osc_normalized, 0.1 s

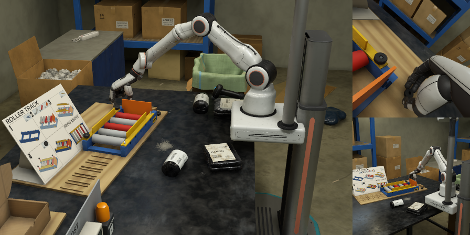R 782 -216 35, 0 1 -100, 100 8 0, 21, tips 21 44 176, 33 86 177, 8 87 178, -14 57 90, -30 56 81. Base. Camera 206 1901 977, 12 -90 -42, -99 -13 0

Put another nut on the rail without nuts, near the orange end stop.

[0.005, 0.007, 0.044, 0.000, 0.000, 0.000, 0.90, 0.000, 0.000, 0.000, 0.000, 0.000, 0.000, 0.000, 0.000, 0.000, 0.000, -0.001, -0.008, 0.003, 0.000, -0.008, 0.000, 0.000, 0.000]
